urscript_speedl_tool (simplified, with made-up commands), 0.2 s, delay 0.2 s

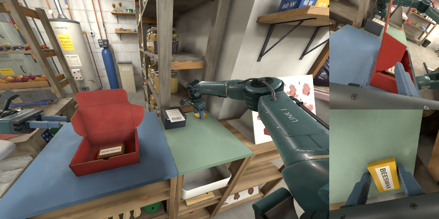R 220 390 591, 31 94 13, -32 -2 95, 53. L -396 251 331, 93 26 25, 30 -18 -94, 41. Base. Camera 405, 0 51 86, 100 0 0

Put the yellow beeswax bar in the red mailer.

right: speedl(in_tool([0.000, 0.000, 0.000, 0.00, 0.00, 0.00]), a=5)
right: rq_move(142)
left: speedl(in_tool([0.000, 0.000, 0.000, 0.00, 0.00, 0.00]), a=5)
left: rq_move(159)
set_base([0.000, 0.000, 0.00])
